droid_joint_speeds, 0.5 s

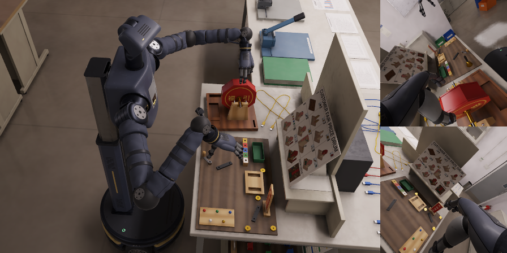R joints 46 69 -16 128 77 -93 30, 442 -301 408, 0 0 -100, 97 26 0, 96, tips 15 -12 123, 21 106 124, 4 106 125, -13 107 122, -28 104 102. L joints 58 57 -43 76 103 -92 -69, 541 357 282, 0 1 -100, -12 99 1, 77, tips 15 -1 124, 24 -93 126, 7 -92 126, -10 -40 66, -21 -39 59. Torso joints 759. Base. Camera 354 -1231 1535, -4 69 -73, 100 7 2

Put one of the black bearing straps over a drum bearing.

[0.00, 0.00, 0.00, 0.00, 0.00, 0.00, 0.00, 0.00, 0.000, 0.000, 0.000, 0.000, 0.000, 0.000, 0.000, 0.000, 0.000, 0.000, 0.000, 0.000, 0.000, 0.000, 0.000, 0.00, 0.00, 0.00, 0.00, 0.00, 0.00, 0.00, 0.25, 0.000, 0.016, 0.000, -0.010, -0.015, 0.000, -0.004, 0.072, -0.036, 0.000, 0.000, 0.000, 0.000, 0.000, 0.000, 0.000, 0.000, 0.000, 0.000]
